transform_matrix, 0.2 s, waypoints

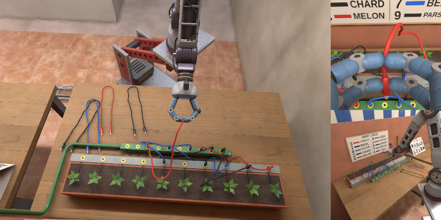R 647 -442 295, 59 -68 -44, -76 -65 1, 0, tips 19 -9 130, 18 5 129, -18 10 131, -18 -11 131. Base. Camera 810 -716 939, -33 36 -87, 72 69 1
matrix: 0.292 -0.756 0.586 0.647 -0.328 -0.654 -0.681 -0.442 0.899 0.007 -0.439 0.295; gripper: 0.000; thumb: 0.019 -0.009 0.130; index: 0.018 0.005 0.129; middle: -0.018 0.010 0.131; ring: -0.018 -0.011 0.131
base: 0.000 0.000 0.000

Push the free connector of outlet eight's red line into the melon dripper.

matrix: -0.001 -0.760 0.650 0.721 -0.029 -0.650 -0.760 -0.497 1.000 -0.020 -0.021 0.263; thumb: 0.018 0.009 0.116; index: 0.018 -0.020 0.108; middle: -0.018 -0.021 0.106; ring: -0.018 0.020 0.107
